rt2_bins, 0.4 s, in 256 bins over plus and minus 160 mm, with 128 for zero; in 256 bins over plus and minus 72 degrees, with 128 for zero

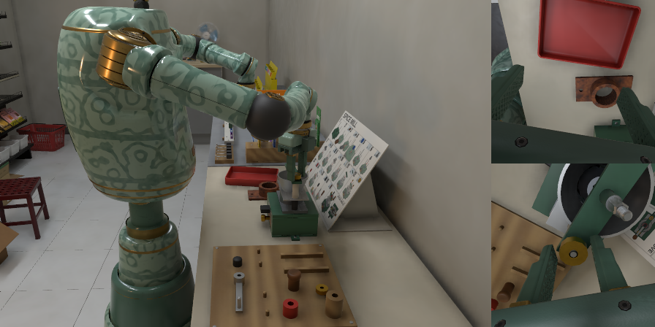R 429 -62 1006, 0 0 -100, 72 69 0, 36. L 308 332 1040, 0 0 -100, 97 -26 0, 98. Base. Camera 242 -1132 1431, 4 94 -34, 100 -4 0

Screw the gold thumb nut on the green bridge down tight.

0 128 128 128 128 128 207 171 128 128 128 128 128 128 27 128 128 128
